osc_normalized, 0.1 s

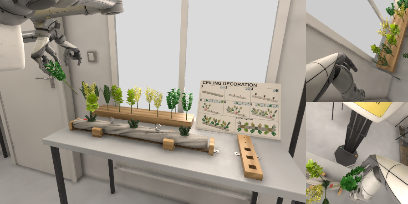R 397 121 314, 46 -12 -88, -87 10 -47, 34, tips 13 16 134, 17 84 135, 7 48 67, -11 46 60. L 668 278 318, 11 24 -97, -91 42 0, 39, tips 12 -13 134, 16 -88 136, 7 -47 80, -11 -44 71. Base. Camera -230 -679 397, 88 38 -27, 39 -92 0

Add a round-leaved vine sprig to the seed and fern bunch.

[-0.009, -0.029, -0.126, 0.000, 0.000, 0.000, 0.62, 0.000, 0.000, 0.000, 0.000, 0.000, 0.000, 0.000, 0.000, 0.000, 0.000, 0.000, 0.000, 0.000, 0.000, 0.000, 0.000, 0.000, 0.000, 0.24, 0.000, 0.000, 0.000, 0.000, 0.000, 0.000, 0.000, 0.000, 0.000, 0.000, 0.000, 0.000, 0.000, 0.000, 0.000]
